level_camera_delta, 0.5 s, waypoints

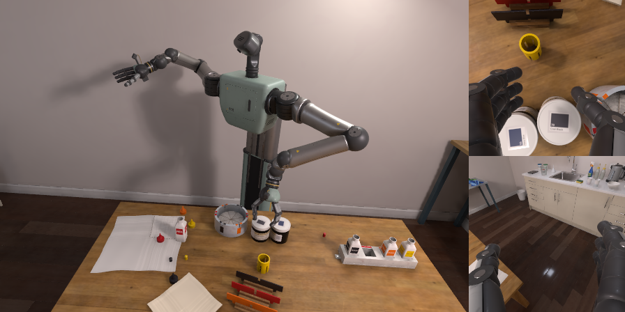R -573 399 1482, -75 34 -57, -61 -3 79, 126, tips 0 -75 145, 23 74 147, 0 74 147, -23 74 147. L 171 839 938, -18 87 -47, -90 5 43, 66, tips 0 43 145, 23 -41 146, 0 -41 147, -23 -41 147. Base. Camera 1007, 2 49 87, 100 -5 0

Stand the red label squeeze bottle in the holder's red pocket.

R500500500500500500500 L323499516499566500501t500501500i500500500r500500500 B500500500
